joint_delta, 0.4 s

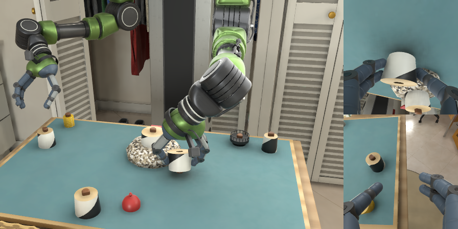R joints 32 -16 109 57 -95 33, 457 -269 92, 69 14 -71, 20 -98 0, 62, tips 0 -40 146, 12 39 147, -12 39 147. L joints 9 20 70 44 -92 118, 546 199 55, -31 -17 -94, 48 -87 0, 48, tips 0 32 145, 12 -31 147, -12 -34 147. Torso joints 674. Base. Camera 1209 408 499, -85 -29 -43, -32 95 0

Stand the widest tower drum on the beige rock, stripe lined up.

R500500500500500500501t500500500i500500500m500500500 L483383728432558502485t500478494i500517496m500519496 B500500500
